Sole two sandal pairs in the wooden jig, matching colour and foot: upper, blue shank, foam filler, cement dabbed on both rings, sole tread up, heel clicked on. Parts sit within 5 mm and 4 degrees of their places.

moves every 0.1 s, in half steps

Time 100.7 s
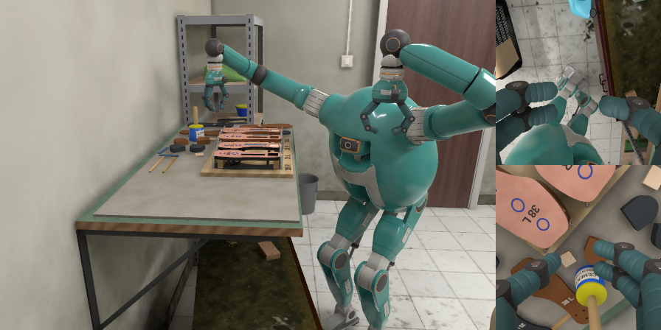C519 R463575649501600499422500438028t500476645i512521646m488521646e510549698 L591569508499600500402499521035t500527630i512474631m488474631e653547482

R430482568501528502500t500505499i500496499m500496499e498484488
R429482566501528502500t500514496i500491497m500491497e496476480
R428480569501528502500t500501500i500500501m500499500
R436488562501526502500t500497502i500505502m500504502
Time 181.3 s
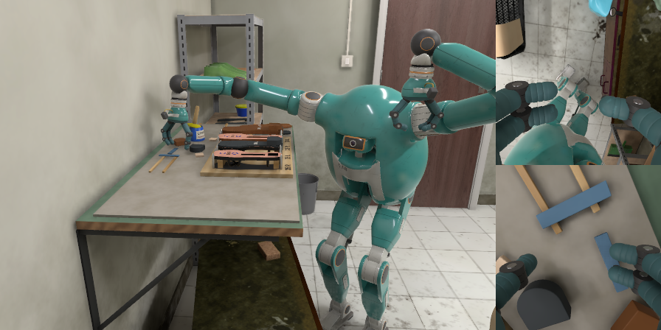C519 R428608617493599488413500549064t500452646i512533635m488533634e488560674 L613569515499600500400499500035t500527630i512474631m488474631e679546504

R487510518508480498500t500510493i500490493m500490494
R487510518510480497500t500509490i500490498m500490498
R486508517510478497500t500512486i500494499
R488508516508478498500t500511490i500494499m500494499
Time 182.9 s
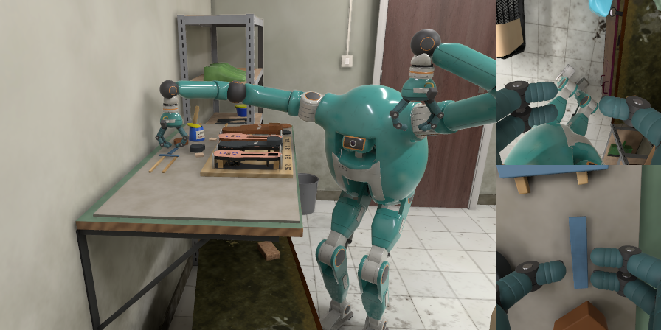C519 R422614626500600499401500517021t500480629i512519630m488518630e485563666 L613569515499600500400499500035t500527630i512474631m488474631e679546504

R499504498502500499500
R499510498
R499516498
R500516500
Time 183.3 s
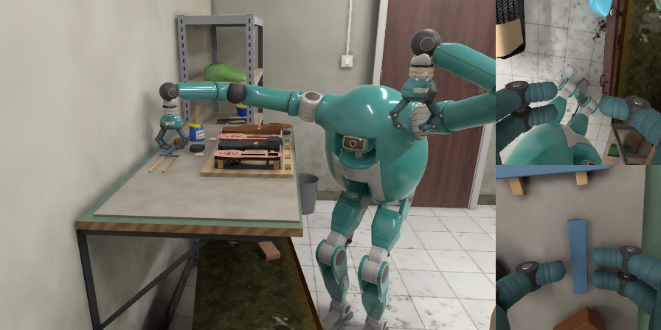C519 R422616626500600500401500517021t500480629i512519630m488518630e485564665 L613569515499600500400499500035t500527630i512474631m488474631e679546504

R500514500
R500512500
R500508500
hold
hold
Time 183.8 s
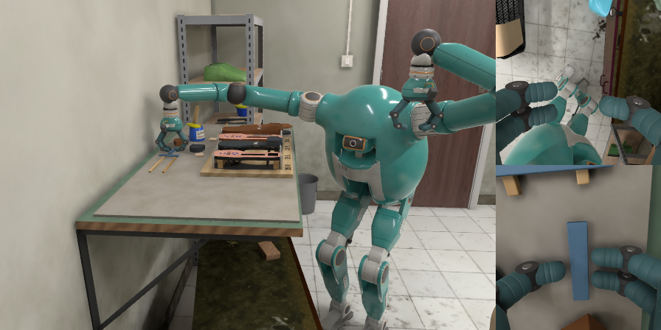C519 R422618626500600500401500517021t500480629i512519630m488518630e485565666 L613569515499600500400499500035t500527630i512474631m488474631e679546504

Rt500505500i500496500m500496500
R498504501
Ri500496500m500495500
Rt500503500i500496500m500496500
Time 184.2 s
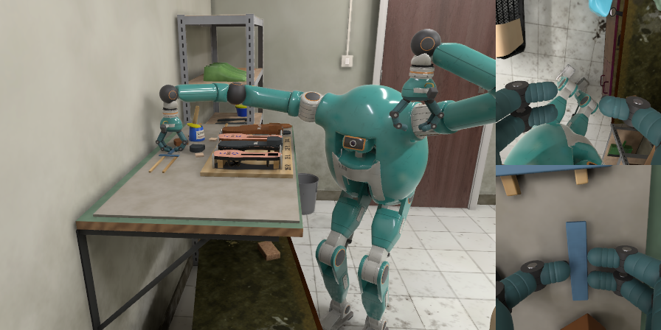C519 R421618626500600500402500517013t500485629i512516630m488515630e485565666 L613569515499600500400499500035t500527630i512474631m488474631e679546504

R500504500i500496501m500496501
Rt500503501i500496501m500496501
Rt500498500i500495500m500501500
Rt500500499i500499499m500499499
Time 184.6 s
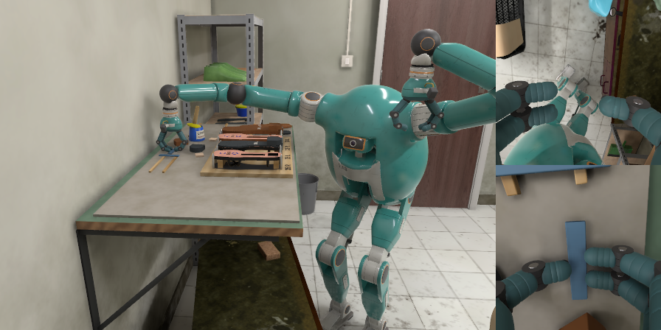C519 R421618626500600500402500517011t500485629i512513631m488513631e485565666 L613569515499600500400499500035t500527630i512474631m488474631e679546504

Rt500502498i500498498m500497498
R502502499i500499499m500498499
R502490499t500503499
R506474499500498500500i500498500m500498500
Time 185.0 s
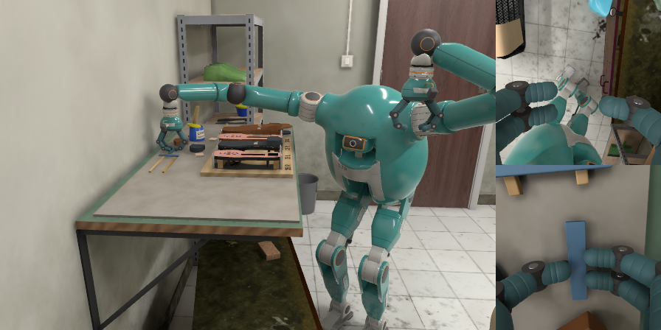C519 R422616626500600500401500517011t500485629i512513630m488513630e485565666 L613569515499600500400499500035t500527630i512474631m488474631e679546504

R522454499500488500500t500503499m500497499e507476517
R541442500500478500500t500504499i500497499e515468535
R561448499500468500500t500504498i500496498m500496498
R573462497499460498500t500505497m500495498
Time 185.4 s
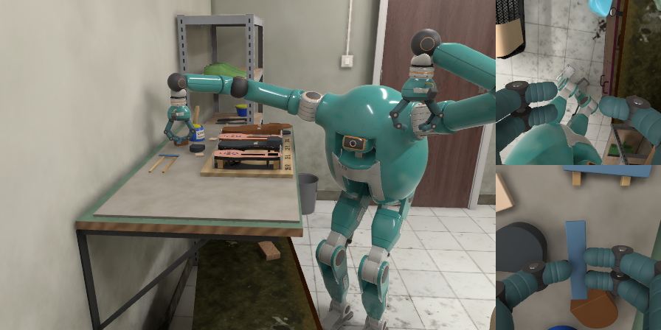C519 R432605626500600500400500498010t500486629i512513630m488513630e488559673 L613569515499600500400499500035t500527630i512474631m488474631e679546504

R578468496499456498500
R580468497499454498500
R579468495500454500500
R579470495502456499500
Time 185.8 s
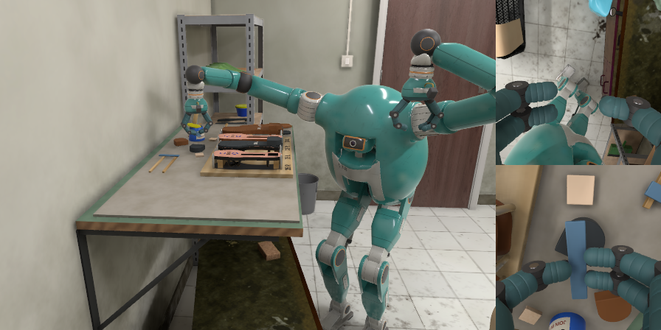C519 R449598625499600500407499464010t500486629i512513630m488513631e493555684 L613569515499600500400499500035t500527630i512474631m488474631e679546504

R579472495501456497500
R579474495501456497500
R579484495499454498500
R582496496499454498500
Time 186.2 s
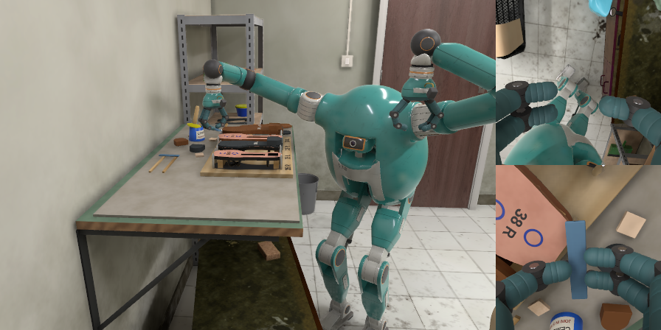C519 R467594624499600500424500435010t500486629i512513630m488513631e497553690 L613569515499600500400499500035t500527630i512474631m488474631e679546504

R582502496499454498500
R582504496501454497500
R582506496501454497500
R581506494499454498500
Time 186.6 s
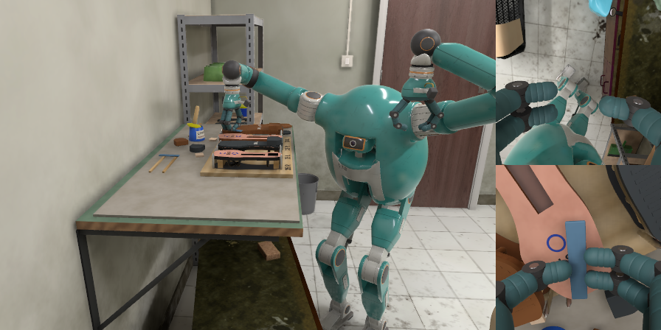C519 R485595623500600500451500413010t500486629i512513630m488513631e500551695 L613569515499600500400499500035t500527630i512474631m488474631e679546504

R581504494499454498500
R582506496500454500500
R576510497500458500500
R566512496501462497500
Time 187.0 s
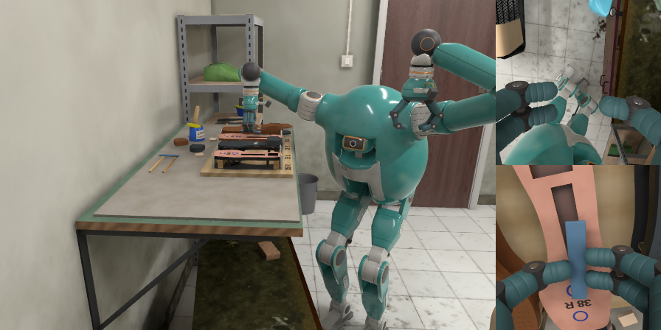C519 R502597623499600500482500402010t500486629i512513630m488513631e502551697 L613569515499600500400499500035t500527630i512474631m488474631e679546504

R545518496501474497500
R524520498499488498500
R509514500499496498500
hold
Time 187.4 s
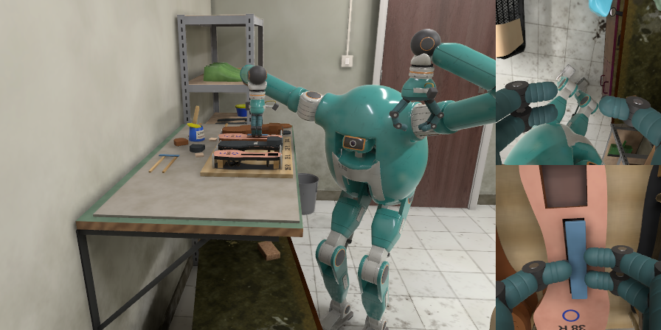C519 R507600622500600500492500400010t500486629i512513630m488513631e502551697 L613569515499600500400499500035t500527630i512474631m488474631e679546503

hold
hold
R498502501
R497504504
R497508504
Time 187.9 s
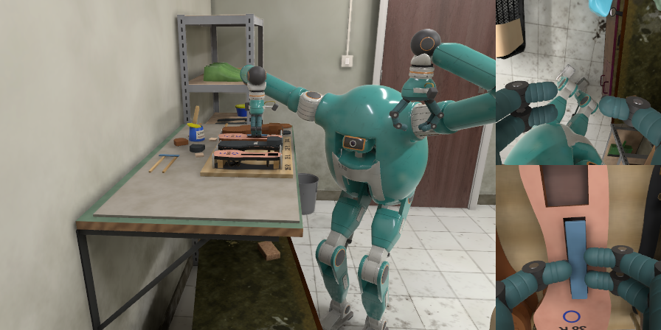C519 R507601623500600500492500400010t500486629i512513630m488513631e502550697 L613569515499600500400499500035t500527630i512474631m488474631e679546504

R498510501
R500512500
R500510500
R500500500
hold
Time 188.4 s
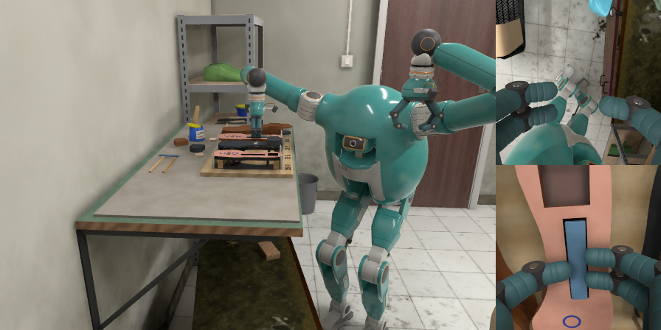C519 R507602623500600500492500400010t500485629i512513630m488513630e503550697 L613569515499600500400499500035t500527630i512474631m488474631e679546504

hold
hold
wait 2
Ri500496499
Rt500503498i500498499m500498499
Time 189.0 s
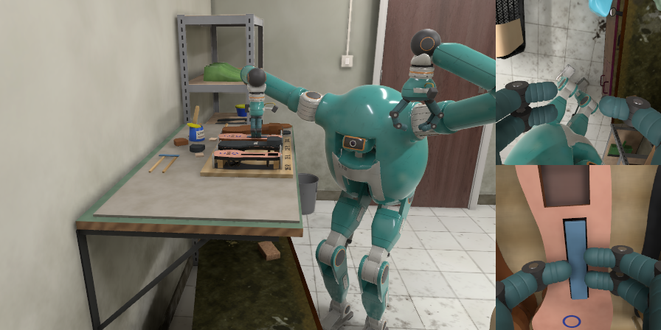C519 R507602623500600500492500400010t500485629i512513630m488513630e503550697 L613569515499600500400499500035t500527630i512474631m488474631e679546504

R500496500t500499500i500501500m500501500
R497490499t500498500i500502500m500502500
R493482499t500497500i500503500m500503500
R475474496t500495500i500505500m500506500
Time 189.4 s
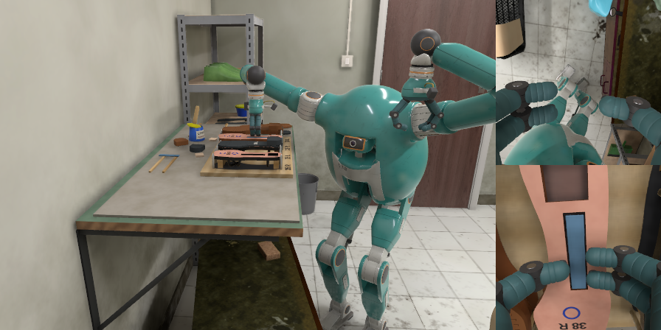C519 R506599622500600500492500400015t500483629i512515630m488515630e503550697 L613569515499600500400499500035t500527630i512474631m488474631e679546504

R453470489
R425478484501502502500i500503500
R403488480i500502500
R393492479
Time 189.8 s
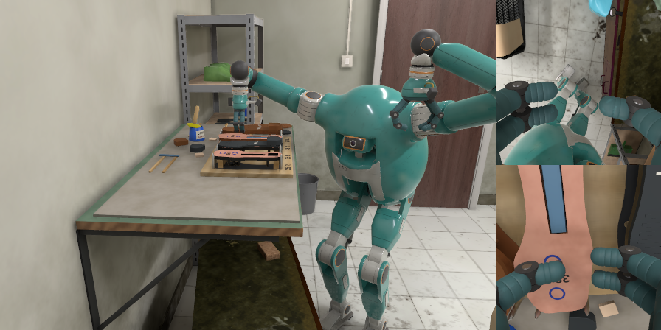C519 R488595619500600500491500400022t500480629i512519630m488519630e499551692 L613569515499600500400499500035t500527630i512474631m488474631e679546504

R393494479500502500500
R393498479501504502500
R393504479
R395518478499502503500
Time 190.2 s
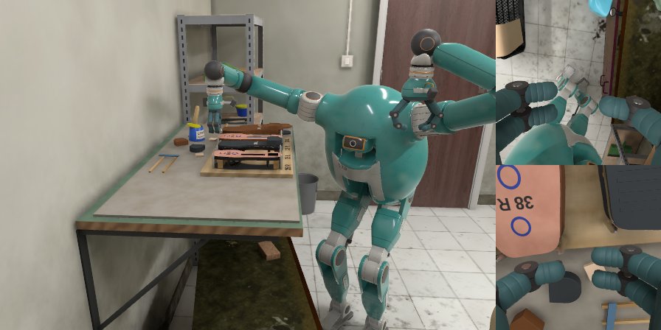C519 R465595614501600500489500401022t500480629i512519631m488519631e492555683 L613569515499600500400499500035t500527630i512474631m488474631e679546504

R397530479499502503500
R398536480501502502500e477518444
R398538480501502502500
R399536478499502503500
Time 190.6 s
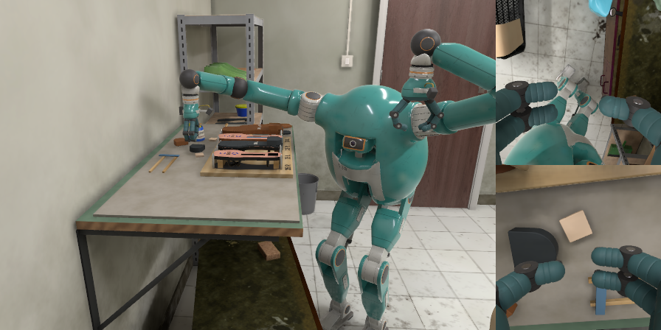C519 R443603610501600500487501401022t500480629i512519631m488519631e487559670 L613569515499600500400499500035t500527630i512474631m488474631e679547503

R402538478499502503500
R414534481
R431530485500502504500
R453522489
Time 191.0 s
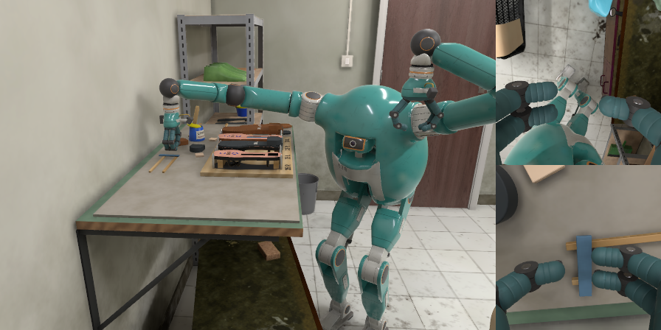C519 R426610606501600500486500401022t500480629i512519631m488519631e483564653 L613569515499600500400499500035t500527630i512474631m488474631e679547503

R474516494
R489508497
hold
R500500500
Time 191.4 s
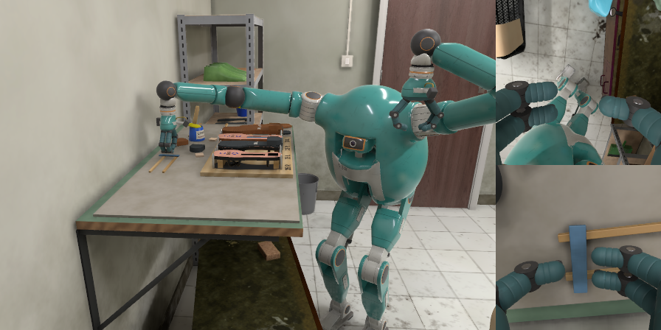C519 R424612605500600500486500401022t500480629i512519631m488519631e483566649 L613569515499600500400499500035t500527630i512474631m488474631e679547503

hold
R500502500
R500508500499502498500
R499514498
